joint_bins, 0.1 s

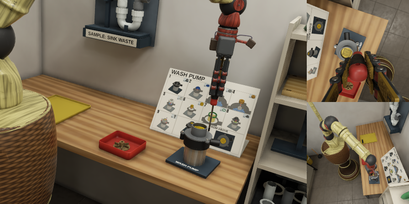R joints 53 29 21 67 0 63 -159, 448 -560 330, 0 1 -100, -97 -26 0, 30. Torso joints 309. Base. Camera -635 -738 666, 88 32 -36, 38 -92 11

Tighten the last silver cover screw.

128 128 128 128 128 128 128 41 128 128 128 128
